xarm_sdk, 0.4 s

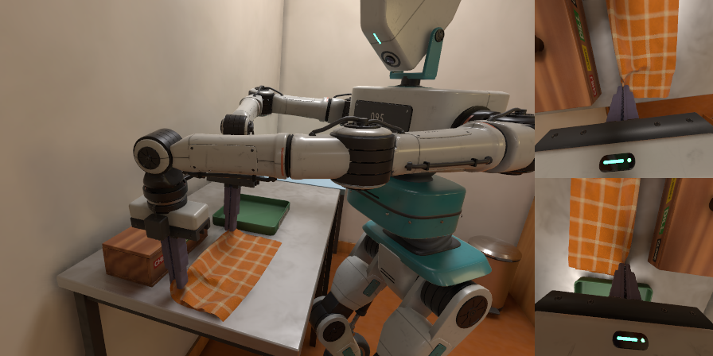R 482 -97 33, 6 8 -99, 82 -58 0, 2. L 618 97 32, -6 -9 -99, -82 57 0, 2. Base. Camera 611 590 396, -30 -90 -31, -95 30 4
right.set_servo_cartesian([481.8, -96.8, 33.3, 179.8, -5.9, 54.6])
right.set_gripper_position(13)
left.set_servo_cartesian([618.1, 96.9, 31.8, -180.0, -6.0, -125.0])
left.set_gripper_position(15)
base.move(0.0, 0.0, 0.0)

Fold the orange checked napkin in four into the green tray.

right.set_servo_cartesian([467.7, -85.6, 114.6, 179.8, -5.9, 54.6])
right.set_gripper_position(22)
left.set_servo_cartesian([603.7, 106.7, 113.9, -180.0, -6.1, -125.1])
left.set_gripper_position(28)
base.move(-0.1, 0.0, 0.0)
